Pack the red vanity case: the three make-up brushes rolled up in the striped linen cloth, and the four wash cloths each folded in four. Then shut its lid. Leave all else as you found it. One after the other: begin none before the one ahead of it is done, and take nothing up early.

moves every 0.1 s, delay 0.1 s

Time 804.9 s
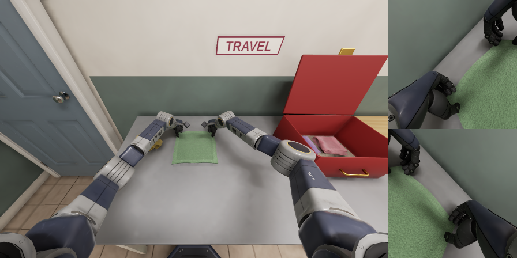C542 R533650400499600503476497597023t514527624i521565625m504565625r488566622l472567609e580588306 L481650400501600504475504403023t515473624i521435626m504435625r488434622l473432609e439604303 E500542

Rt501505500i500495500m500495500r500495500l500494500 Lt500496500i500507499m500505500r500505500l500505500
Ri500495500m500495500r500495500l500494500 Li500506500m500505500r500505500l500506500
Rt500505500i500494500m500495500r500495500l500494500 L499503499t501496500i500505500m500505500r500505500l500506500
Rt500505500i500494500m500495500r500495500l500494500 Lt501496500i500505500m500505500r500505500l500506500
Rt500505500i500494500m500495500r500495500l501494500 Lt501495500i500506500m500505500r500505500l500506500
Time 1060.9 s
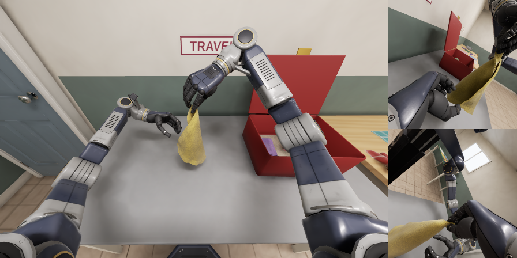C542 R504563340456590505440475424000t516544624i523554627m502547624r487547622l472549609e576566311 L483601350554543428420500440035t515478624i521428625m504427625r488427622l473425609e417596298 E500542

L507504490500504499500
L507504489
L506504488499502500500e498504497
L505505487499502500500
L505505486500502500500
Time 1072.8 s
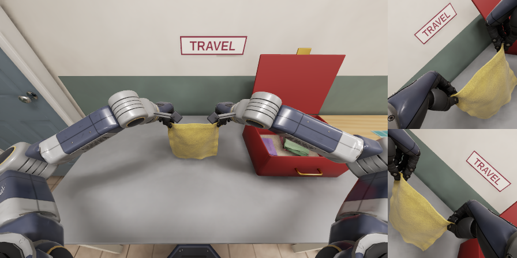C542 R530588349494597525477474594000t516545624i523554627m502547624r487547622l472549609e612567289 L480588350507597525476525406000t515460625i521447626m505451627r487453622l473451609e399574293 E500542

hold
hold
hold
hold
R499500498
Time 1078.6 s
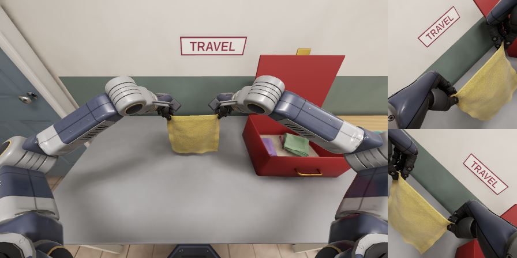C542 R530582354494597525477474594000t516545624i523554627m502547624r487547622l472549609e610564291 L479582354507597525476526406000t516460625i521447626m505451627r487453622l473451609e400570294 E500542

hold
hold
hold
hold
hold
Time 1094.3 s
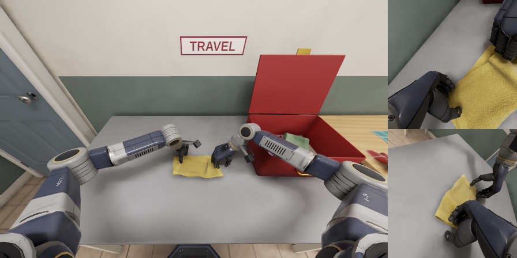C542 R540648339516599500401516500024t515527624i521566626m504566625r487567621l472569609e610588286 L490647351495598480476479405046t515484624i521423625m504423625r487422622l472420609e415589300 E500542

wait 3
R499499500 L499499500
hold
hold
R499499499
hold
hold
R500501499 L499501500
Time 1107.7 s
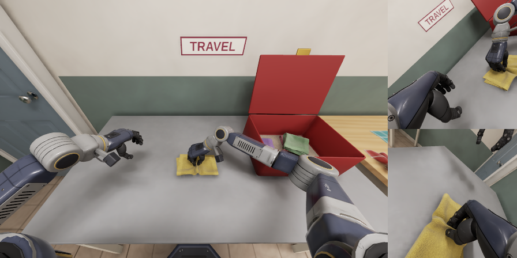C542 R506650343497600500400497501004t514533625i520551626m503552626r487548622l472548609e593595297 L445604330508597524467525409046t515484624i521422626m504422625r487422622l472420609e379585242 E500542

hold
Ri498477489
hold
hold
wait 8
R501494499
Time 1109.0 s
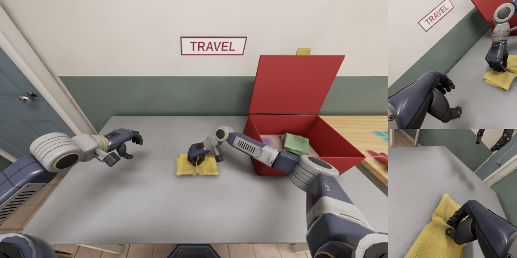C542 R506650343497600500400497501004t515533625i521552626m505553626r487548622l472548609e593595297 L445604330508597524467525409046t515484624i521422626m504422625r487422622l472420609e379585242 E500542

R501488498
R501480498
R501474498500499500500
R500471498e502484505
R500471499e502484505
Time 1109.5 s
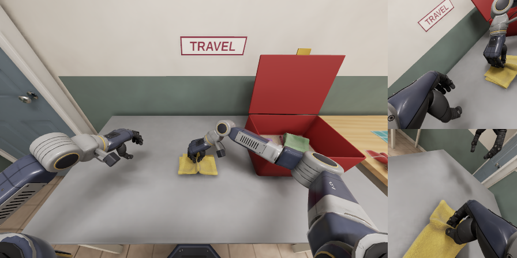C542 R506639342497600500400497500003t515534625i521552626m505553626r487548622l472548609e595590298 L445604330508597524467525409046t515484624i521422626m504422625r487422622l472420609e379585241 E500542

R501471500500502500500e503484504
R502470499500503500500
R503470499500504500500
R504470499500504500500
R505470500500504500500
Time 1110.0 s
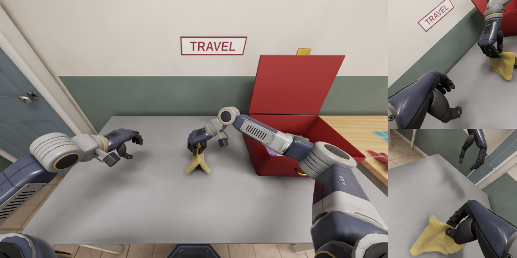C542 R507622343498600500400498506003t515534625i521552626m505553626r487548622l472548609e597581300 L445604330509597524467525409046t515484624i521422626m504422625r487422622l472420609e379585241 E500542

R505471500500503499500e503482502
R506472500500503499500e504481501
R507473499500504500500e505485499
R507474499500505500500e504486499
R508476500500506500500e505486498
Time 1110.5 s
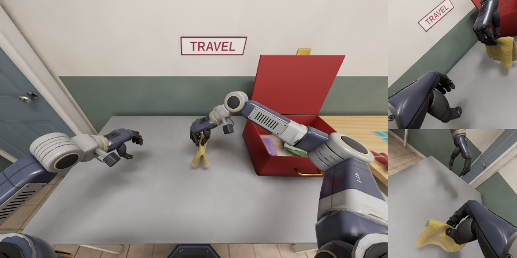C542 R511607343498600500401498513003t514534625i521552626m505553626r487548622l472548609e600572299 L445605330508597524467525409046t515484624i521422626m504422625r487422622l472420609e379586241 E500542

R510477500500507500500e507487496
R513477500500509500500m499487493e509486494
R516477500500510499500e512486492
R519477500500511499500e511485491
R521478500500511500500i497476488m504487494e512485489
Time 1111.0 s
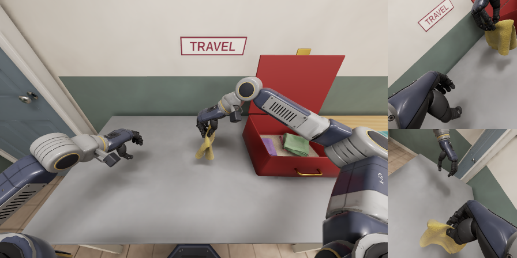C542 R518594343499600500405499531003t513534625i521552626m501552626r487548622l472548609e606564295 L445604330509597524467525409046t515484624i521422626m504422625r487422622l472420609e379586241 E500542

R523479501500510500500
R526480501500510500500
R526481501500510500500
R527483501499510499500
R527485501499510499500e512489485
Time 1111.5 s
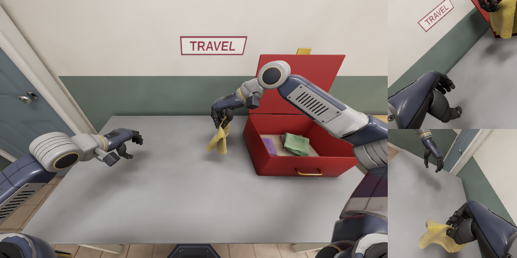C542 R532583344500600500413500549003t513534625i522551626m502552627r487548622l472548609e613558288 L445604330508597524467525409046t515484624i521422626m504422625r487422622l472420609e379585242 E500542

R527488501500511500500t507538482e512491484
R526491500500511500500i496477489e511493484
R526493501500511499500
R526494502500511499500
R526495502500512499500t507539482m503486493e508503489
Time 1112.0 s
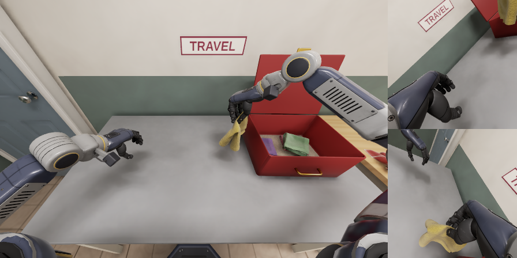C542 R547579346500600500425500566003t512534625i522550626m502552627r487548622l472548609e619554279 L445604330508597524467525409046t515484624i521422626m504422625r487422622l472420609e379585242 E500542

R527495501499512499500e507507491
R528496501499512500500
R528497502500513500500t509540481
R528497501500513499500t509540481
R528497501499512499500
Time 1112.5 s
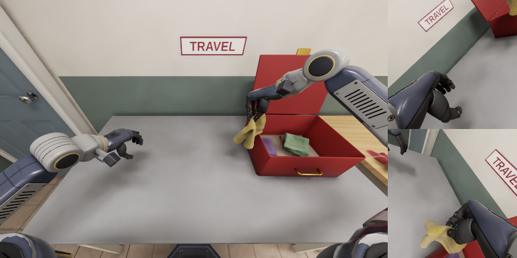C542 R562577347501600499443501582002t510533625i522550625m501552627r487548622l472548609e623556272 L445604330508597524467525409046t515484624i521422626m504422625r487422622l472420609e379586241 E500542

R529497502499512499500e506495486
R529497502500512499500e505495487
R529498501500512499500e505497487
R528498501499513500500e504497489
R528499502499512500500e503495490
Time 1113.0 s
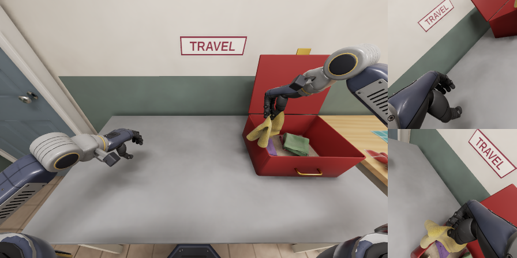C542 R578576348501600497464503593002t509533625i522549625m501552627r487549622l472548609e626554265 L445604330508597524467525409046t515484624i521422626m504422625r487422622l472420609e379585242 E500542

R528500501499511499500
R527501501499511499500
R527503501499511499500 L500500499
R527505501499510500500
R527507501499510500500e502500493
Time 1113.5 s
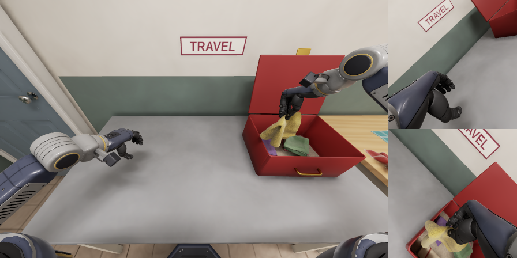C542 R593578349501600495484505599002t509534624i522549625m501552627r487549622l472548609e627554260 L445604330508597524467525409046t515484624i521422626m504422625r487422622l472420609e379586242 E500542

R528508500499510499500e502500493
R525507500499509499500e502501494
R515505500500506500500
hold
hold
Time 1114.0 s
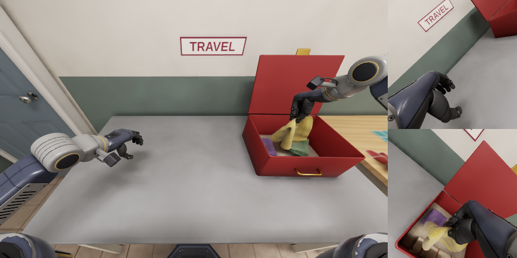C542 R604581350500600494497506600002t508534624i522549625m501552627r487549622l472548609e628555257 L445605330508597524467525409046t515484624i521422626m504422625r487422622l472420609e379586242 E500542

hold
hold
hold
R499499499
hold
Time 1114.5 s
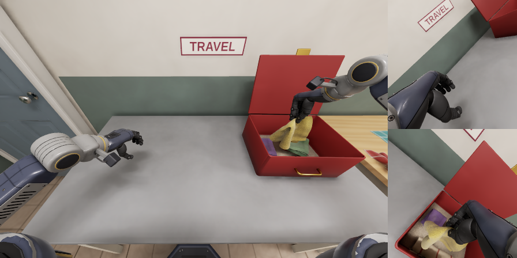C542 R604581350500600494496506600002t508534624i522549625m501552627r487549622l472548609e628555257 L445605330508597524467525409046t515484624i521422626m504422625r487422622l472420609e379586242 E500542

hold
R499499498
hold
hold
R505501499499502500500
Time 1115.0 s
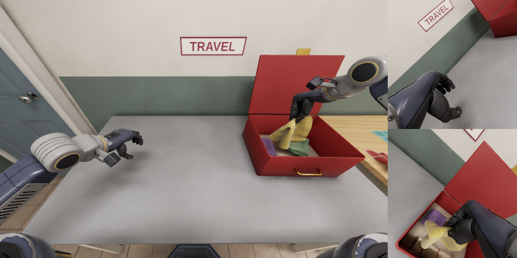C542 R603581350500600494496506600002t508534624i522549625m501552627r487549622l472548609e628555257 L445605330508597524467525409046t515484624i521422626m504422625r487422622l472420609e379586242 E500542

R510503500499504500500
R507502500
hold
hold
hold
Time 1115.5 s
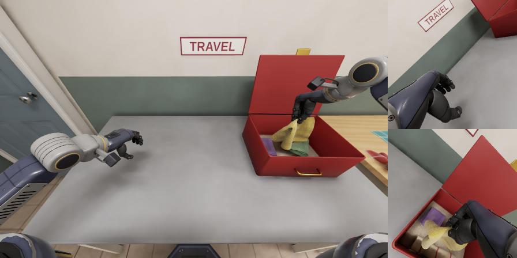C542 R606582350500600493500507600002t508534624i522549625m501552627r487549622l472548609e628555257 L445605330508597524467525409046t515484624i521422626m504422625r487422622l472420609e379586242 E500542

hold
hold
hold
hold
hold
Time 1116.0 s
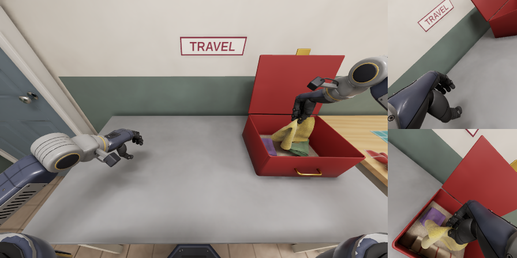C542 R606582350500600493500507600002t508534624i522549625m501552627r487549622l472548609e628555257 L445605330508597524467525409046t515484624i521422626m504422625r487422622l472420609e379586242 E500542

hold
hold
hold
hold
hold
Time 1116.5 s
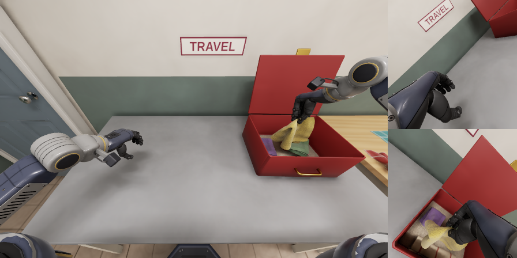C542 R606582350500600493500507600002t508534624i522549625m501552627r487549622l472548609e628555257 L445605330508597524467525409046t515484624i521422626m504422625r487422622l472420609e379586242 E500542

hold
hold
hold
hold
hold
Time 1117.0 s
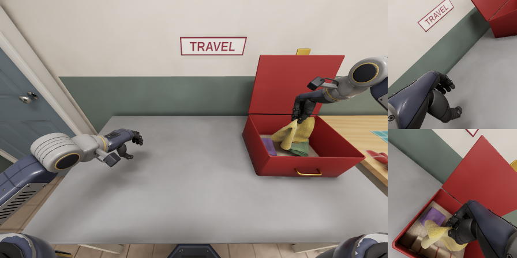C542 R606582350500600493500507600002t508534624i522549625m501552627r487549622l472548609e628555257 L445605330508597524467525409046t515484624i521422626m504422625r487422622l472420609e379586242 E500542

R500503499
R500508499499501500500
R500512499498501500500
R500515499497500500500
R500516500e500503501
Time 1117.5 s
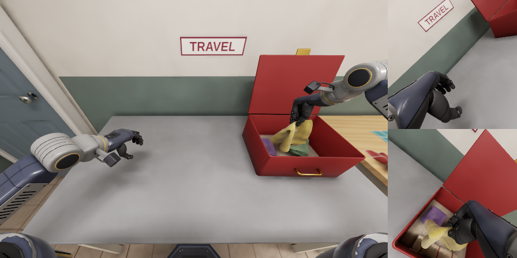C542 R606587350500600490500510600002t508533624i522548625m501552627r487549622l472548609e628557258 L445605330508597524467525409046t515484624i521422626m504422625r487422622l472420609e379586242 E500542

R500515500498500499500e500503501
R500515499497501499500e499504505
R499516499496501500500e499505506
R500516500495500500500e498504508
R500516501495500500500e498505508
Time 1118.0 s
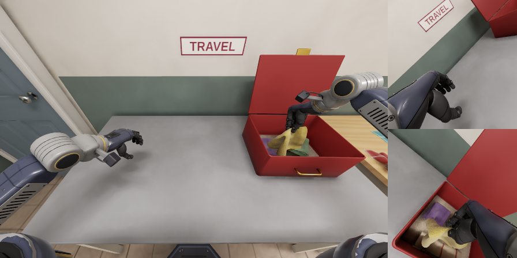C542 R606596350500599484501516599002t508533624i522548625m501552627r487549622l472548609e628559260 L445605330508597524467525409046t515484624i521422626m504422625r487422622l472420609e379586242 E500542

R500516501496500500500e498506508
R500516501496500500500e498504507
R500516501496500500500
R499515502496500500500
R500515504496500500500
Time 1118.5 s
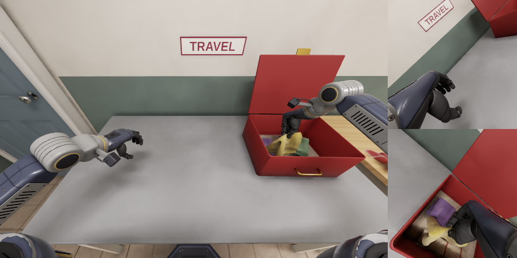C542 R606606351500597476501524597001t508533624i522548625m501551626r487549622l472548609e627562264 L445604330508597524467525409046t515484624i521422626m504422625r487422622l472420609e379586242 E500542

R500515505497500500500
R500513507498500500500
R499512509
R499512510499501499500
R500511511
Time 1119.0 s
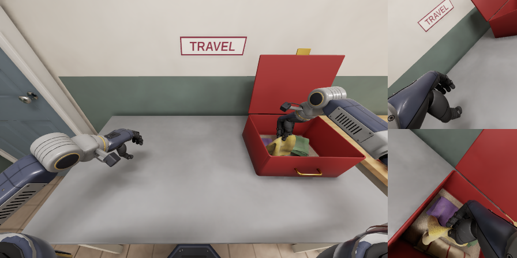C542 R606614356500596472501528596001t508533624i522548625m501551626r487549622l472548609e625565270 L445604330508597524467525409046t515484624i521422626m504422625r487422622l472420609e379586242 E500542

R500509512500500500500
R500508512e494502512
R500507513502500500500e494502512
R500506513e494503511
R499506513503500500500e494505511
